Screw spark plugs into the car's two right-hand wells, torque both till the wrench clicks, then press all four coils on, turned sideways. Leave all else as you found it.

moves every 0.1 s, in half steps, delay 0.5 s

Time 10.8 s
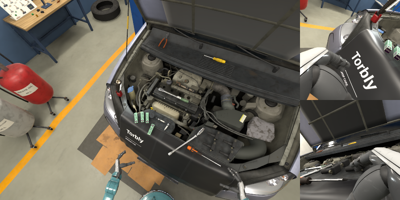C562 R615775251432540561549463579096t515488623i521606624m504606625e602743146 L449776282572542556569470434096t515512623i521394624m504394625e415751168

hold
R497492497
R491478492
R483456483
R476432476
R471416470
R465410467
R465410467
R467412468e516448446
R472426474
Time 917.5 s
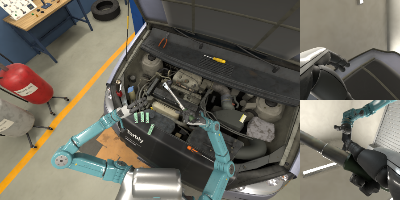C562 R544664329473415544410507458000t566596578i521534572m505533559e604744264 L488659333586509551477595523096t515512623i521394624m504394625e384686273

L532522506473502500500e521482511
L528520505476502500500e519484510
L523518502480502502500e515488508
L518516500483502502500e512490508
L513512499487502501500
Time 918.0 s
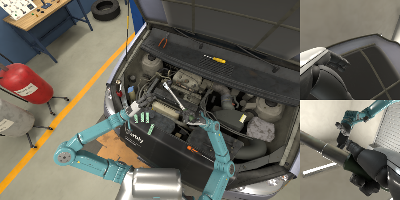C562 R544664329473415544410507458000t566596578i521534572m505533559e604744264 L499664336587523543479597491096t515512623i521394624m504394625e391678277

L510508499493502501500
L504504499497500500500
hold
L499500498500500500500
hold
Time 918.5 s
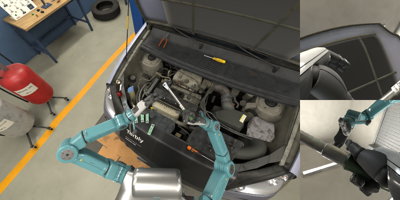C562 R544664329473415544410507458000t566596578i521534572m505533559e604744264 L505670337588532536478593472096t515512623i521394624m504394625e395674279

hold
L503500500
L513504502
L529510506
L533512508
L522508504
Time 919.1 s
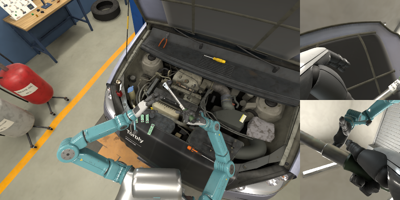C562 R544664329472415544410507458000t566596578i521534572m505533559e604744264 L506671337588533534477593470096t515512623i521394624m504394625e396673280

hold
hold
hold
L507502502t500499500i500503501m500501500
L515506505t500494501i500511501m500507500
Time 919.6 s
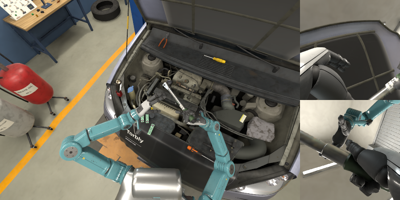C562 R544664329473415544410507458000t566596578i521534572m505533559e604744264 L511672338588533534477593470096t515512623i521394624m504394625e401670282

L526510509t500489501i500516501m500512500e526492520
L536514511t500485501i500513500m500512500e532494530
L544514514500498500500t499487500i500512500m500512500e536496538
L546516516t499488500i500513500m500512500e538498541
L544516514t500488500i500506500m500512500e537500539
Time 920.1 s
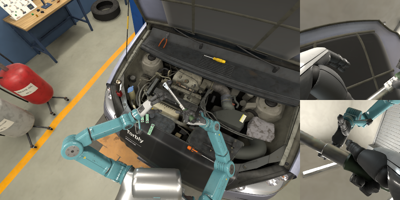C562 R544664329472415544410507458000t566596578i521534572m505533559e604744264 L513673339588533534477593470096t516512623i521395624m504394625e403669283

L542514514t500495500i500505500m500511500e534504539
L536512511501498502500t500496500i500503500m500505500e527510537
L530510511t500497500m500503500e521512533
L524510509t500501500i500501500e518510527
L519508507t500494499i500505499m500504499e517508522
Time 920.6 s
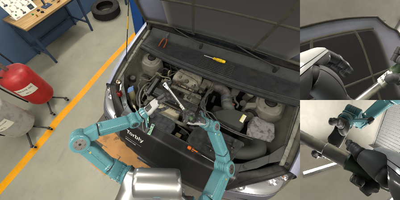C562 R544664329473415544410507458000t566596578i521534572m505533559e604744264 L522677342588533535478593469064t515493624i521417625m504412625e411667291

L515506505t500498500i500501500m500501500e511510519
L510502502t500494500i500503500m500502500
L504500502t500501500i500498500m500499500
Lt500501500i500498500
hold
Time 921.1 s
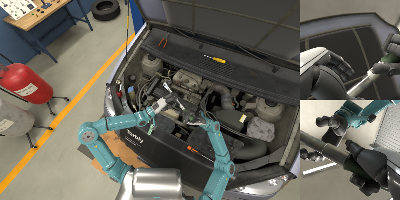C562 R544664329473415545410507458000t566596578i521534572m505533559e604744264 L531680346587533536477592470048t515486625i521422625m504422626e418669299

hold
Lt500497500i500502500m500503500
Lt500495500i500504500m500505500
Lt500495500i500504500
Lt500496500i500504500m500505500
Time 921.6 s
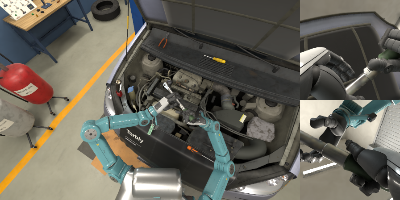C562 R544664329472415544410507458000t566596578i521534572m505533559e604744264 L534681347587533536477593470044t515483624i521424625m504423625e420670302

Lt500496500i500504500m500505500
Lt500496500i500504500m500505500
Lt500496500i500504500m500505500
Lt500496500i500504500m500505500
Lt500496500i500504500m500505500
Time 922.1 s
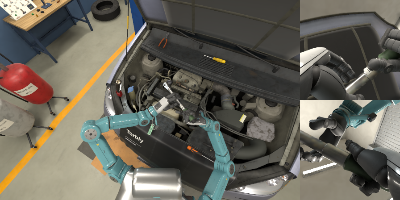C562 R544664329472415544410507458000t566596578i521534572m505533559e604744264 L534681347587533536477593470036t515479624i521427625m504428625e420670302

Lt500496500i500504500m500505500
Lt500496500i500504500m500505500
R499494498503500503500 Lt500496500i500504500m500499500
Lt500496500i500504500m500499500
Lt500501500i500504500
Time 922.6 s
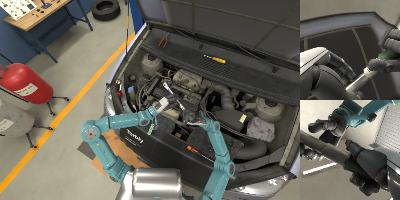C562 R544664329472415544410507458000t566596578i521534572m505533559e604744264 L534681347587533536477593470024t515473624i521433625m504436625e420670302

R499496498 Lt500493498i500504499m500505499
Lt502477491i499514494m500509496
R500496500505500503500 Lt504463482i498522489m501513494
Lt505460479i498524488m501514493
Lt505462480i501524489
R499494498 Lt506462480
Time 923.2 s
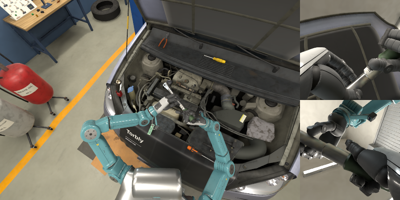C562 R544664329473415545410506458000t566596578i521534572m505533559e604744264 L534681347587533536477593470017t515469625i521438626m504437626e420670302

hold
hold
hold
R499500498500500500500t499500501i500501497m500503499
Ri500513516m500508522
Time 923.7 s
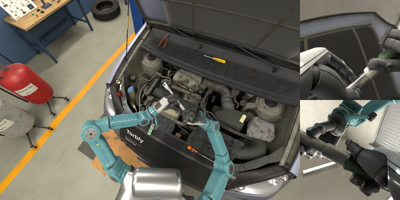C562 R544664329474414544410506458000t566596578i521534572m505533559e604745264 L534681347587533536477593470012t516467624i521440624m505439625e420670302

Ri501534527m500528544
Rt499500502i502541527m500549546
Ri502534516m500547529 L497494500502500499500
Rt499500501i501517507m500528510 L499494498t502461480m500511495
Rt500499500i500508502m500509502
Ri500502500m500501500
